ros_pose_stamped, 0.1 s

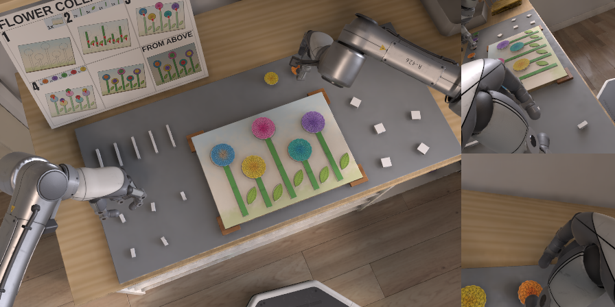R 774 -111 60, 10 25 -96, 92 -40 -1, 22, tips 15 24 122, 17 77 124, 7 47 80, -11 44 72. L 485 363 149, -28 -5 -96, -18 98 0, 9, tips 17 -33 122, 18 -69 124, 7 -47 80, -11 -43 71. Base. Camera 250 194 1089, 31 -7 -95, -24 -97 0
right_pose: {position: {x: 0.7736, y: -0.1107, z: 0.0598}, orientation: {x: -0.829, y: -0.542, z: -0.114, w: 0.079}}
right_gripper: {position: 0.0223}
right_thumb: {thumb_x: 0.0153, thumb_y: 0.0236, thumb_z: 0.1222}
right_index: {index_x: 0.0170, index_y: 0.0771, index_z: 0.1236}
right_middle: {middle_x: 0.0066, middle_y: 0.0470, middle_z: 0.0805}
right_ring: {ring_x: -0.0107, ring_y: 0.0435, ring_z: 0.0716}
left_pose: {position: {x: 0.4849, y: 0.3627, z: 0.1490}, orientation: {x: 0.090, y: -0.986, z: 0.013, w: 0.142}}
left_gripper: {position: 0.0090}
left_thumb: {thumb_x: 0.0167, thumb_y: -0.0326, thumb_z: 0.1223}
left_index: {index_x: 0.0180, index_y: -0.0688, index_z: 0.1235}
left_middle: {middle_x: 0.0066, middle_y: -0.0468, middle_z: 0.0802}
left_ring: {ring_x: -0.0108, ring_y: -0.0431, ring_z: 0.0713}
base: {forward: 0.0000, left: 0.0000, turn_left: 0.000}

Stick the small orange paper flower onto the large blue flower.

right_pose: {position: {x: 0.7755, y: -0.1119, z: 0.0542}, orientation: {x: -0.829, y: -0.541, z: -0.118, w: 0.077}}
right_gripper: {position: 0.0212}
right_thumb: {thumb_x: 0.0147, thumb_y: 0.0241, thumb_z: 0.1222}
right_index: {index_x: 0.0173, index_y: 0.0757, index_z: 0.1231}
right_middle: {middle_x: 0.0066, middle_y: 0.0470, middle_z: 0.0795}
right_ring: {ring_x: -0.0107, ring_y: 0.0435, ring_z: 0.0706}
left_pose: {position: {x: 0.4847, y: 0.3625, z: 0.1492}, orientation: {x: 0.090, y: -0.986, z: 0.013, w: 0.142}}
left_gripper: {position: 0.0091}
left_thumb: {thumb_x: 0.0171, thumb_y: -0.0331, thumb_z: 0.1224}
left_index: {index_x: 0.0178, index_y: -0.0685, index_z: 0.1234}
left_middle: {middle_x: 0.0062, middle_y: -0.0474, middle_z: 0.0798}
left_ring: {ring_x: -0.0108, ring_y: -0.0436, ring_z: 0.0709}
base: {forward: 0.0000, left: 0.0001, turn_left: 0.000}
